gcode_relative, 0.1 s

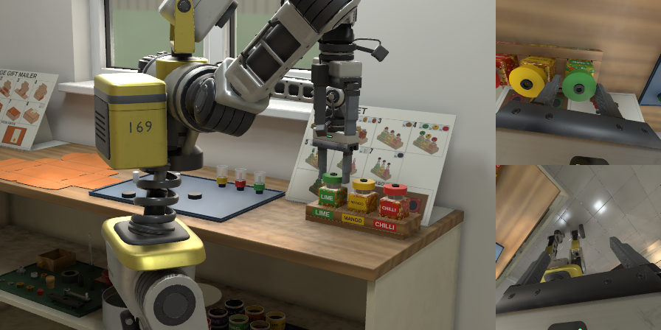R 279 -197 1179, 0 0 -100, 0 -100 0, 110. L 500 202 965, 0 0 -100, -41 91 0, 63. Base. Camera -405 -1454 1427, 37 90 -23, 93 -37 1

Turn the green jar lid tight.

T2 G91 G1 X0.0 Y0.0 Z0.0 A0.0 B0.0 C11.4 S62.9
